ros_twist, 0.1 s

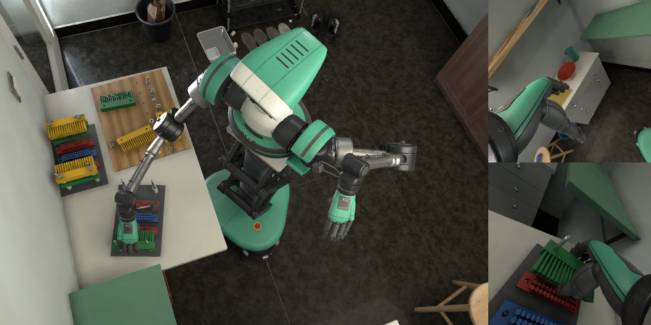R 616 -117 75, 0 -1 -100, 74 67 -1, 65, tips 15 7 125, 21 87 125, 4 88 125, -13 88 122, -27 87 110. L 197 401 482, 1 0 -100, -87 -50 -1, 96, tips 15 12 123, 21 -106 124, 4 -106 125, -13 -107 122, -28 -104 102. Base. Camera 727 388 1766, -35 -22 -91, -65 75 7

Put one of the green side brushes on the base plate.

right_twist: {linear: {x: 0.000, y: 0.000, z: 0.000}, angular: {x: 0.00, y: 0.00, z: 0.00}}
right_gripper: {position: 0.049}
right_thumb: {thumb_x: 0.000, thumb_y: -0.320, thumb_z: 0.050}
right_index: {index_x: 0.000, index_y: 0.160, index_z: 0.010}
right_middle: {middle_x: 0.000, middle_y: 0.080, middle_z: 0.010}
right_ring: {ring_x: 0.000, ring_y: 0.030, ring_z: 0.000}
right_little: {little_x: 0.010, little_y: 0.010, little_z: 0.000}
left_twist: {linear: {x: 0.000, y: 0.000, z: 0.000}, angular: {x: 0.00, y: 0.00, z: 0.00}}
left_gripper: {position: 0.096}
left_thumb: {thumb_x: 0.000, thumb_y: 0.000, thumb_z: 0.000}
left_index: {index_x: 0.000, index_y: 0.000, index_z: 0.000}
left_middle: {middle_x: 0.000, middle_y: 0.000, middle_z: 0.000}
left_ring: {ring_x: 0.000, ring_y: 0.000, ring_z: 0.000}
left_little: {little_x: 0.000, little_y: 0.000, little_z: 0.000}
cmd_vel: {linear: {x: 0.000, y: 0.000}, angular: {z: 0.00}}
